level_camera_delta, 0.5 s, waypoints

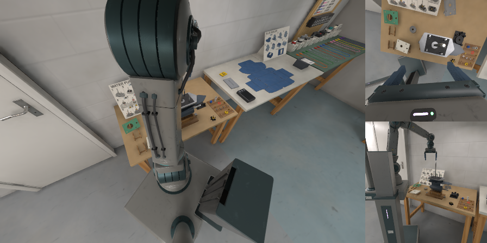R -6 393 545, -9 99 10, 70 0 71, 110. Base. Head -59 55. Camera 872, 0 82 58, 100 0 0

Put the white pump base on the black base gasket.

R393578438505568504500 B500500500
